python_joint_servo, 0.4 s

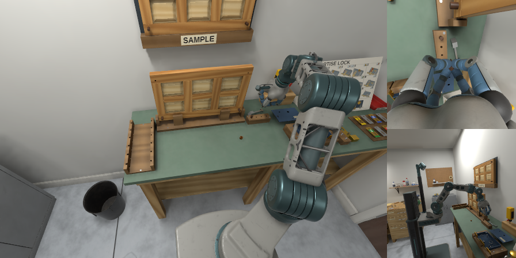R joints 59 -33 31 79 -12 52 30, 640 -322 89, 32 -1 -95, 67 -70 23, 6, tips 0 -13 156, 12 0 157, 0 12 157, -13 0 157. Torso joints 556. Base. Head -9 49. Camera 18 151 656, 65 -10 -75, -15 -99 0
arm.servo_j([1.026, -0.582, 0.547, 1.383, -0.212, 0.900, 0.525])
arm.gripper.move(0.006)
arm.move_thumb(0.000, -0.013, 0.156)
arm.move_index(0.012, 0.000, 0.157)
arm.move_middle(0.000, 0.012, 0.157)
arm.move_ring(-0.013, 0.000, 0.157)
torso.move(0.556)
base.move(0.000, 0.000, 0.000)
head.move(-0.149, 0.848)

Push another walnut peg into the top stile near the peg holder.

arm.servo_j([1.189, -0.724, 0.339, 1.733, -0.301, 0.465, 0.536])
arm.gripper.move(0.000)
arm.move_thumb(0.000, 0.000, 0.149)
arm.move_index(-0.010, 0.000, 0.144)
arm.move_middle(0.000, -0.009, 0.144)
arm.move_ring(0.007, 0.000, 0.144)
